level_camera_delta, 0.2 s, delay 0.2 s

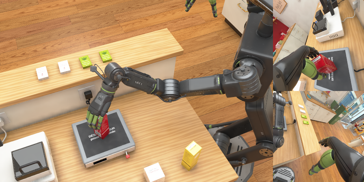R 265 702 1013, 0 100 0, -92 0 39, 96, tips 15 -12 123, 21 106 124, 4 106 125, -13 107 122, -28 104 102. L -163 996 687, 1 100 -1, 62 0 78, 73, tips 15 -2 125, 21 -91 126, 4 -91 125, -12 -92 122, -28 -91 108. Camera 2080, 0 77 64, 100 1 0

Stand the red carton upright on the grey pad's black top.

R500500500 L499448500500500500508t500504500i500496500m500496500r500496500l500496498
